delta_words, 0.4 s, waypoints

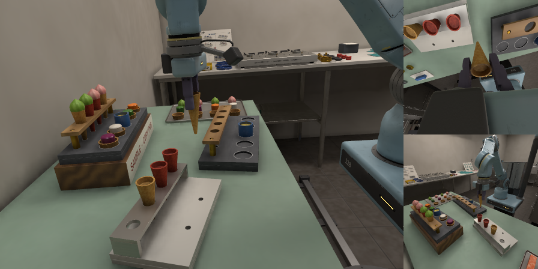R -33 139 523, 0 100 -1, 22 1 97, 31. Base. Camera 1186, -3 37 93, 100 8 0

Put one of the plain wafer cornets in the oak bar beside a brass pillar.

R right 63 down 39 away 127 ccw 1 close 1 B500500500
